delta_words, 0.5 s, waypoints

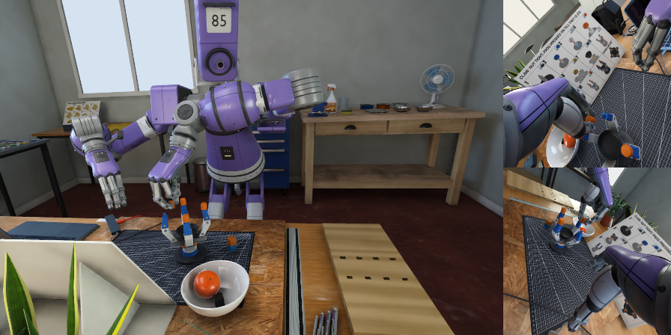R -409 308 711, -1 100 0, 63 1 -77, 96, tips 15 -12 123, 21 106 124, 4 106 125, -13 107 122. L -218 288 615, 6 100 3, 56 -6 83, 7, tips 15 -33 124, 24 -55 125, 7 -55 125, -10 -43 56. Base. Camera 479, -1 32 95, 100 4 0

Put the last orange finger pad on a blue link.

R right 0 tipaway 0t500500500i500500500m500500500r500500500 L left 24 down 11 away 6 cw 1 close 7t502492498i499507497m500502499r500500499 B500500500
